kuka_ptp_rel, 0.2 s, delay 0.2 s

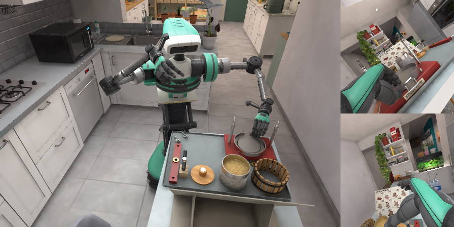R joints 96 50 -45 122 -131 77 -72, 513 -93 433, 59 68 -44, 81 -49 32, 96, tips 15 -12 123, 21 106 124, 4 106 125, -13 107 122, -28 104 102. L joints 1 94 -14 103 11 24 72, 532 339 57, 49 -39 -78, -63 46 -63, 14, tips 14 -34 123, 20 -62 125, 4 -63 125, -12 -73 122, -28 -80 109. Torso joints 253. Base. Camera 1311 -237 826, -80 11 -59, 14 99 0

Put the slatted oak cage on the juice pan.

R: PTP_REL {A1 0.01, A2 -0.06, A3 -0.04, A4 -0.04, A5 -0.04, A6 0.01, A7 0.00}
L: PTP_REL {A1 1.40, A2 1.19, A3 -1.33, A4 0.34, A5 1.41, A6 0.21, A7 -0.36}
L: GRIP(19.5)
L: SET_thumb({thumb_x -0.3, thumb_y -4.2, thumb_z -0.4})
L: SET_ring({ring_x -0.3, ring_y 2.0, ring_z 0.0})
L: SET_little({little_x 0.5, little_y 2.7, little_z 0.0})
